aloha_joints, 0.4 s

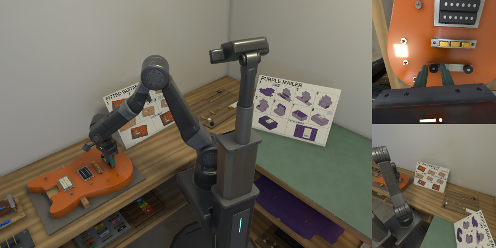R joints -70 34 92 0 54 -43, 279 409 942, 0 0 -100, 92 39 0, 28. Torso joints 453. Base. Camera -783 451 1869, 75 -31 -59, -40 -91 -4
[-1.222, 0.588, 1.614, -0.004, 0.943, -0.752, 0.26, 0.453, 0.000, 0.000, 0.000]

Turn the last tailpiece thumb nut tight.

[-1.223, 0.588, 1.612, -0.007, 0.942, -1.646, 0.26, 0.453, 0.000, 0.000, 0.000]
